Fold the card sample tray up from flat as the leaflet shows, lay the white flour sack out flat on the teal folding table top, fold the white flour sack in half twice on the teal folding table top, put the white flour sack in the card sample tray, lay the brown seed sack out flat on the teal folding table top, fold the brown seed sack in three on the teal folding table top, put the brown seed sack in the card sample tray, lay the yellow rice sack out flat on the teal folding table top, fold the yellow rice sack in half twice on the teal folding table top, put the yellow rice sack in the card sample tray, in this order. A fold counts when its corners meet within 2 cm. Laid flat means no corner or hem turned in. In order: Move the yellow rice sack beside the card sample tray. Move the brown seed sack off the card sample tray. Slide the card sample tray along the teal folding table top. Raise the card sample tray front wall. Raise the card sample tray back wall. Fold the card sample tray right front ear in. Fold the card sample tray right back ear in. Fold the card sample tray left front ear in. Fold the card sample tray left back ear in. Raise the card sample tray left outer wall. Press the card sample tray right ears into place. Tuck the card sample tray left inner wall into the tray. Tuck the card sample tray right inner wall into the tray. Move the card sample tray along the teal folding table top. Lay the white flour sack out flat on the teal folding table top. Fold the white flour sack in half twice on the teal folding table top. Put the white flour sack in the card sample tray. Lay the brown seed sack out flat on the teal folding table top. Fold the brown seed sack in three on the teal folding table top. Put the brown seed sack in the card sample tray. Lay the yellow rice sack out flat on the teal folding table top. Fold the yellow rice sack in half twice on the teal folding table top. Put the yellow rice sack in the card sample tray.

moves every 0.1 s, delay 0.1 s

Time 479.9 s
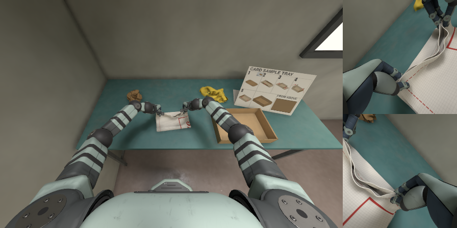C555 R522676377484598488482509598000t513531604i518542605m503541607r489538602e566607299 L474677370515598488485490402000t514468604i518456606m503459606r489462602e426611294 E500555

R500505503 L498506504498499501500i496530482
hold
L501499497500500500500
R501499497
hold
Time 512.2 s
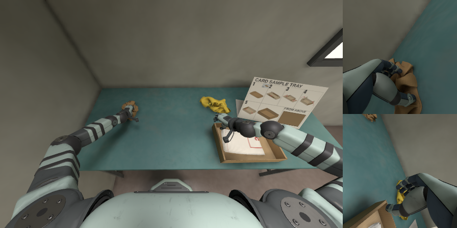C555 R567645334507598518459486590040t513513605i518566605m503566605r489566602e622580256 L420682376493597524502524403057t512496604i517426605m504426605r489425602e400605283 E500555

Lt501497500i500502500m500502500r500502500
Lt501494500i500506500m500505500r500505500
hold
Lt500495500i500506500m500505500r500505500
Lt500495500i500505500m500505500r500505500
Li500505500r500505500
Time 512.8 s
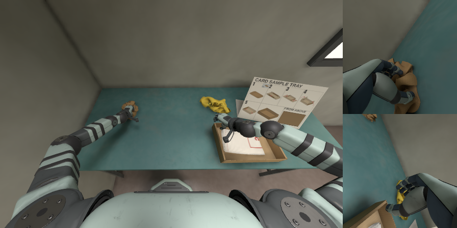C555 R567645334507598518459486590040t513513605i518566605m503566605r489566602e622580256 L420682376493597524502524403045t513489604i517433605m504432605r489430602e400605283 E500555

Lt500496500i500505500m500505500r500505500
Lt500496500i500505500m500504500r500505500
Lt500496500i500505500m500504500r500505500
Lt500496500i500505500m500504500r500505500
Lt500496500i500504500m500504500r500505500
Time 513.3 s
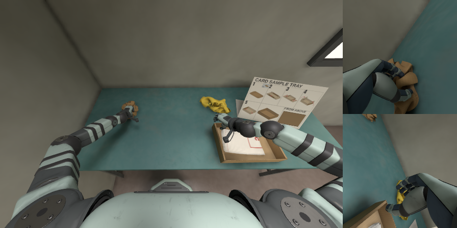C555 R567645334507598518459486590040t513513605i518566605m503566605r489566602e622580256 L420682376493597524502524403032t513484604i517440605m504438605r489438602e400605283 E500555

Lt500496500i500505500m500504500r500505500
Lt500496500i500505500m500504500r500505500
Lt500496500i500505500m500504500r500505500
Lt500496500i500505500m500504500r500505500
Lt500496500i500505500m500504500r500505500
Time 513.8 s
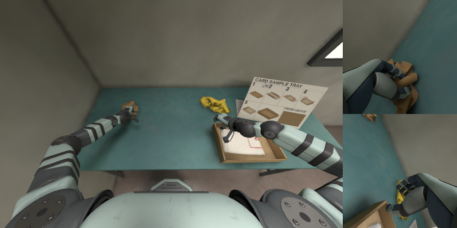C555 R567645334507598518459486590040t513513605i518566605m503566605r489566602e622580255 L420682376493597524502524403020t513478604i517448605m504444605r489445602e400605283 E500555

Lt500496500i500505500m500504500r500506500
Lt500496500i500505500m500504500r501506500
Lt500495500i500505500m500504500r501506500
Lt500495500i500506500m500505500r500506500
Lt500495500i500506499m500505500r500506499
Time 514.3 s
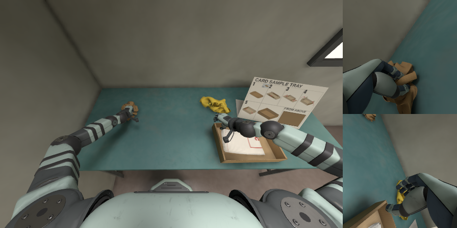C555 R567645334507598518459486590040t513513605i518566605m503566605r489566602e622580256 L420682376493597524502524403009t513473605i517455606m504450605r490453603e400605283 E500555

Lt500494500i500506499m500505500r500506499
Lt500493499i500505498m500506499r500506499
Lt500496499m500506499r500505500
Li500502499m500506499
Lm500506500
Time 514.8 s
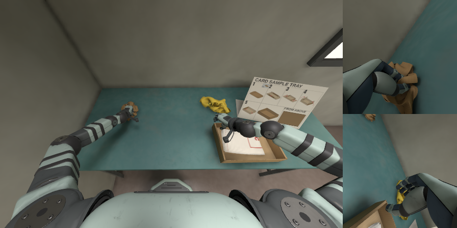C555 R567645334507598518459486590040t513513605i518566605m503566605r489566602e622580256 L420682376493597524502524403003t513473606i518460605m503456606r489460603e400605283 E500555

Lm500506500
Lt502478493i499510496m500505497
Lt504462482i497519490m501509493
Lt507452469i495525484m502513490
Li493523485
Li495525484m502513492
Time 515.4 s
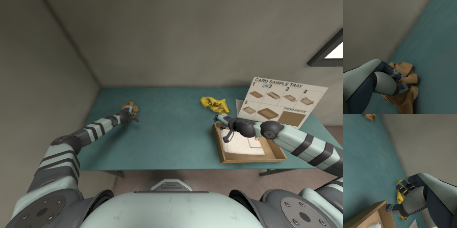C555 R567645334507598518459486590040t513513605i518566605m503566605r489566602e622580256 L420681376493597524502524403000t513472606i519461605m503459605r489461603e400605283 E500555

Li495526483
Lm502514492
hold
R499498499499500502500 L499497498
R497492498495502513500 L499476495e487491494
R495486497491504524500 L500451491e476479489
R495484495489505528500 L500439489e475473489
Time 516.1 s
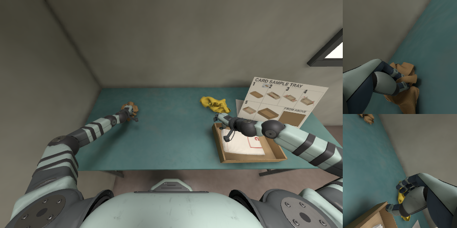C555 R566644334499599515461486591040t513513605i518566605m503566605r489566602e623579254 L420677375493597524502524403000t513470605i518459605m503458606r489461603e397603281 E500555

R495484495489505530500 L500437488e479473490
R495486496489505530500 L502439488e484475493
R494488497489505530500 L504440489499501500500e489477496
R492489498490504527500 L508441489498503498500
R491490498493503523500 L512442488497504496500
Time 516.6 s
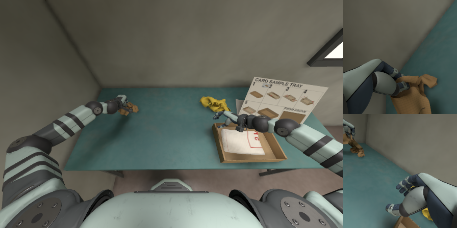C555 R562636332447585498478489597040t512513605i518566605m503566605r489566602e624577250 L421645370493597524501524403000t513470605i518459605m503458606r489461603e386590276 E500555

R490492498495502519500 L517444487496506494500
R491494499497502516500 L521444486494508492500
R490495499497502515500 L524445486494508492500e507479512
R489496500497502515500 L526446486494508492500
R489497500498502515500e499506504 L527447486494508492500e508470511
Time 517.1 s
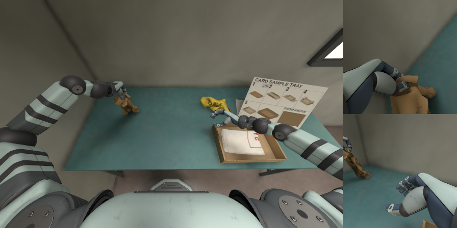C555 R556631331421560494486492599040t512513605i518566605m503566605r489566602e624579250 L431615363506598517493518402000t513470605i518459605m503458606r489461603e385577278 E500555

R489496500498501515500e498510506 L526447485494509492500e508461509
R489496500498501516500 L526447485494509492500e508455503
R489497500498502516500 L526447485494508491500e510455501
R489496500498502515500 L525447485494508492500e512457499
R488496500497502515500 L525446485494508492500e515459499
